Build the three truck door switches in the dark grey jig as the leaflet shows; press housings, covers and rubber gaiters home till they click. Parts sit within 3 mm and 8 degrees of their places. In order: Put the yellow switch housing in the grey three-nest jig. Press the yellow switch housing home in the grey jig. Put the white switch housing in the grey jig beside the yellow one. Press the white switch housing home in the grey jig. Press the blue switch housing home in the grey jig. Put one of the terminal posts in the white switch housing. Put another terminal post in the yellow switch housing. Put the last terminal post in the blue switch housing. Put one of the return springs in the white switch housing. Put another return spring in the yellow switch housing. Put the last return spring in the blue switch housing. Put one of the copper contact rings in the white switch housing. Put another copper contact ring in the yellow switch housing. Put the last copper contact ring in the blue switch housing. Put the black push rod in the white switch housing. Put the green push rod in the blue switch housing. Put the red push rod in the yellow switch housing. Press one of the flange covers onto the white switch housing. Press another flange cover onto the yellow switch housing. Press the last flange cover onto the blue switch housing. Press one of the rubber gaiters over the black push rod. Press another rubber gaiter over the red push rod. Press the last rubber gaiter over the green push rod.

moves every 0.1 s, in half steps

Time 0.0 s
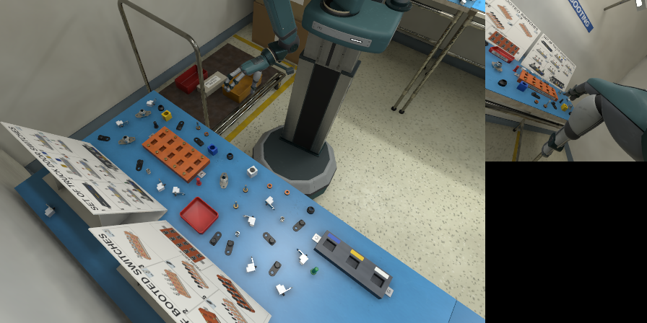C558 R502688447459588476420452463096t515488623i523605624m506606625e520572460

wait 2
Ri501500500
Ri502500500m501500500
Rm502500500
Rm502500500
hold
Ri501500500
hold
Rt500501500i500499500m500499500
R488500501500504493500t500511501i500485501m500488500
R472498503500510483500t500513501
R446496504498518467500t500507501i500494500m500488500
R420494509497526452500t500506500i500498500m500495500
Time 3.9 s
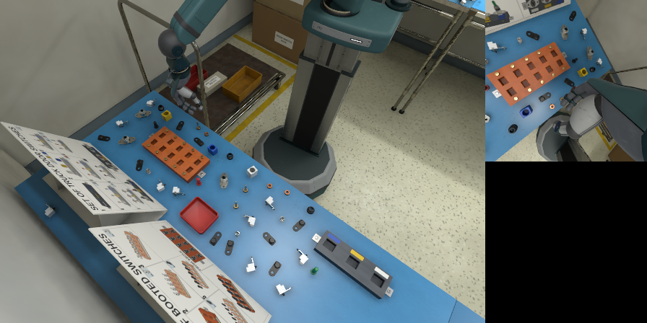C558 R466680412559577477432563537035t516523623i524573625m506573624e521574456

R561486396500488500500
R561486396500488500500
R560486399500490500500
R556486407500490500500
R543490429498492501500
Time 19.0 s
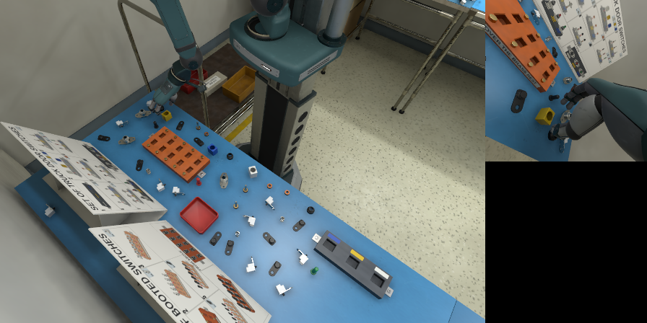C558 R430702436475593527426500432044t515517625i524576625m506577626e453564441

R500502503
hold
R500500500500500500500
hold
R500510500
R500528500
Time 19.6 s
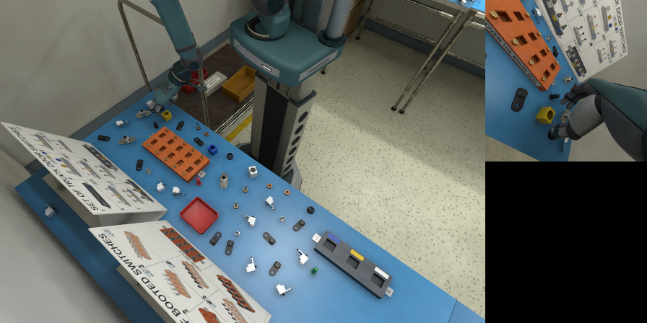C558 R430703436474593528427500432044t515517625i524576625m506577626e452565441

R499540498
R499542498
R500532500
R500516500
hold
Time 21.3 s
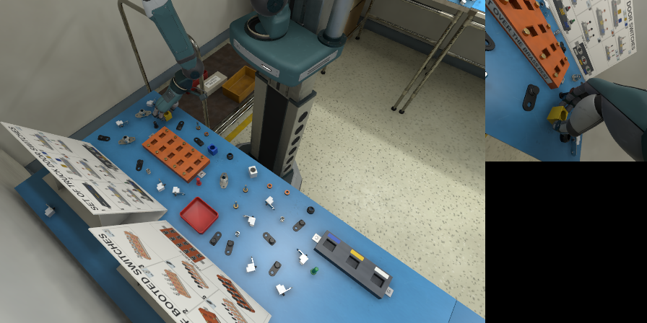C558 R430711436474593528427500432026t515525625i524566625m506567626e447574439

Rt503533488i498487496m499484494
R500490500t504535486i498484495m499483493
R500472500i498483494m499482492
R502456499
R502446499
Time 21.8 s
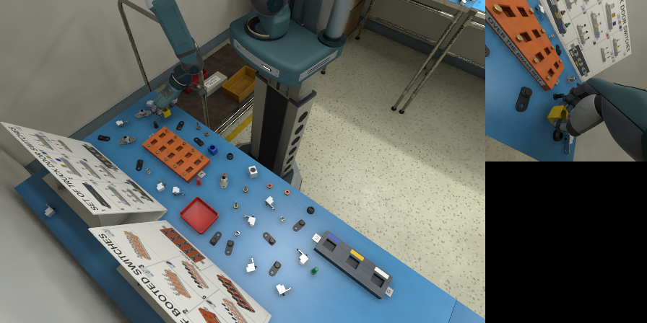C558 R430704436474593528427500432024t516528624i524566625m506567626e450568440

R514448482502494496500
R532458452503484490500
R551474424505474484500
R567486405507466480500
R575494396509462481500
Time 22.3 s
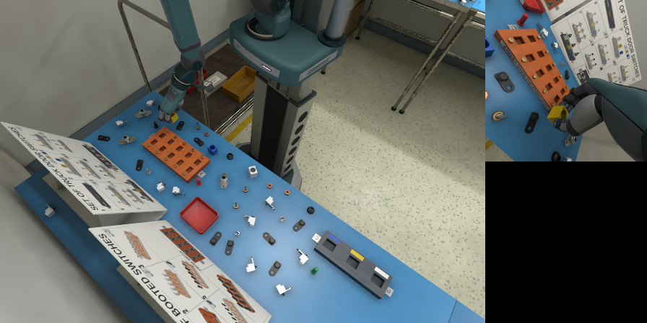C558 R442696419480594527443512418024t516528624i524566625m506567626e463555432

R580498392508460484500
R586500393508458487500
R592500396507458490500
R597498399504458492500
R600496403502458496500
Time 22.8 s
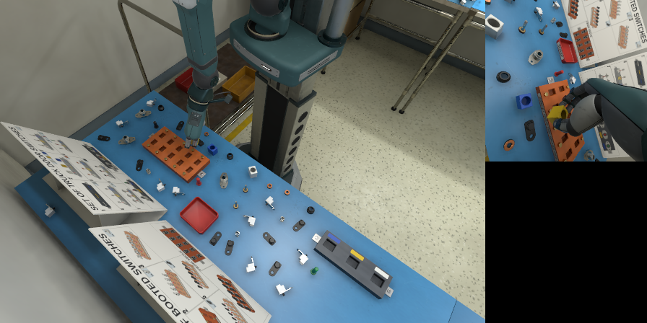C558 R465696393478594526480521404024t516528624i524566625m506567626e480552414

R604496405500458497500
R606498408499460498500t502533486
R608498411497460500500
R610498413496460501500
R611498414493464500500
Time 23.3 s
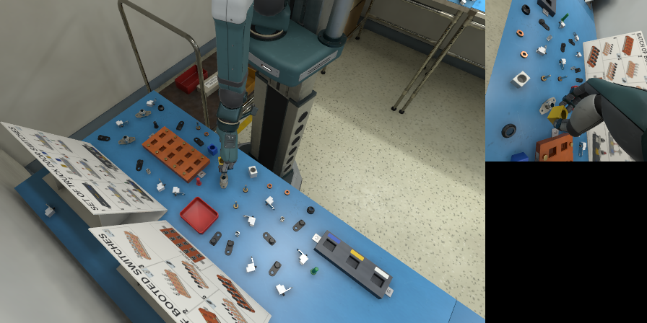C558 R491695370470594515516521403024t515528624i524566625m506567626e501551402

R612498416493466500500
R610498417493466500500
R610498417493468500500
R612498419493470500500
R612498419492472499500
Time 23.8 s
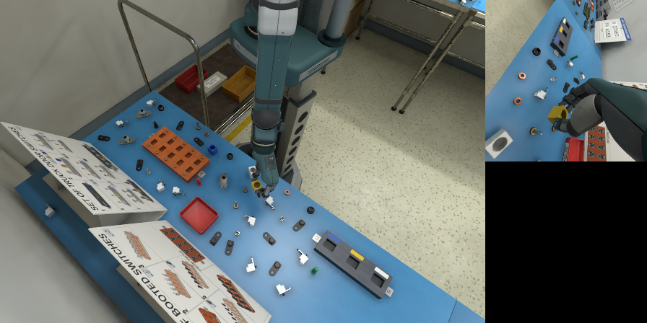C558 R519694348467594500543516411024t515528624i524566625m506567626e519554396

R612498419492474499500
R611498422492476499500
R608498421492478499500
R608500421490480497500
R610500420490480497500
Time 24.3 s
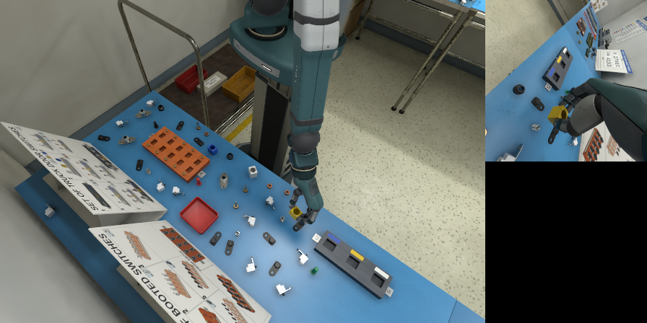C558 R547694326469594487561509421024t515528624i524566625m506567626e534560392

R608498424490482497500
R608498424490484497500
R607500422490484497500
R605506423490486497500
R602510426492488496500
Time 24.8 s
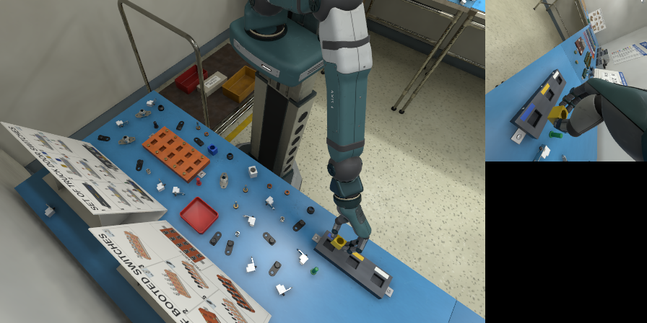C558 R575694305473593476572503430024t515528624i524566625m506567626e547572388

R584518439493490498500
R557526459494494499500
R531524478496496498500
hold
hold
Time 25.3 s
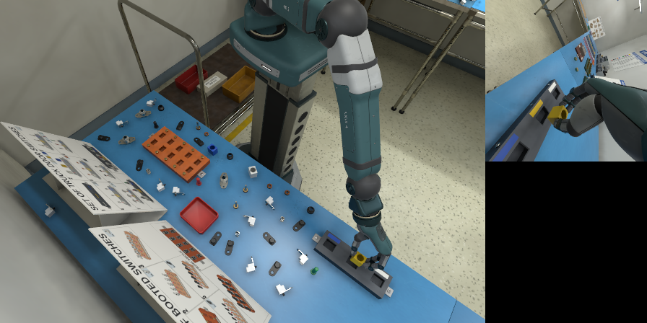C558 R586698297475593472575500433024t515528624i524566625m506567626e552585385

hold
hold
R502514499
R502530499
R500536500503500500500
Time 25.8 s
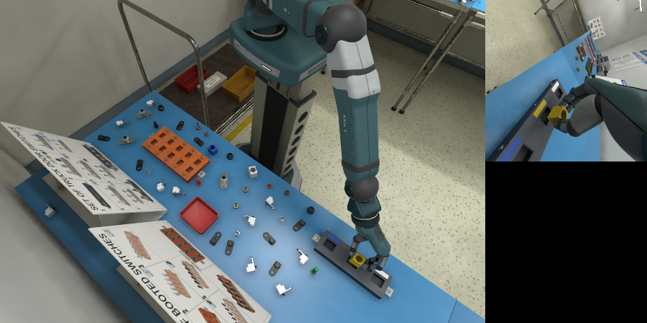C558 R586703297475593473575500433024t515528624i524566625m506567626e553587384

R500532500
R500528500
R501524502
R501516502
R500512500m500484494
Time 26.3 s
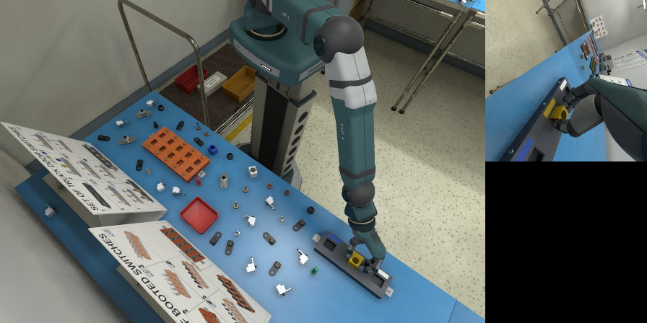C558 R586709297475593473574501433024t515527624i524565625m506566625e553593383

hold
hold
Rt503526491i498488496m499487495
Rt501509498i499496499m500495498
Rt500499500i500501500m500501500
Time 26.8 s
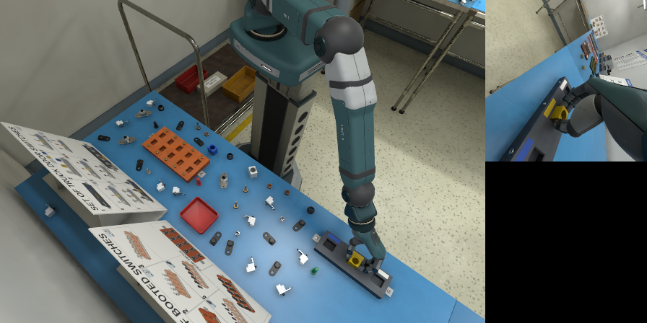C558 R586709297475593473574501433025t515526624i524566625m506567626e553593383

Rt500497500i500503500m500503500
Rt500496500i500505500m500505500
hold
Rt500497500i500501500m500502500
Rt500499500
R500498500m500499499
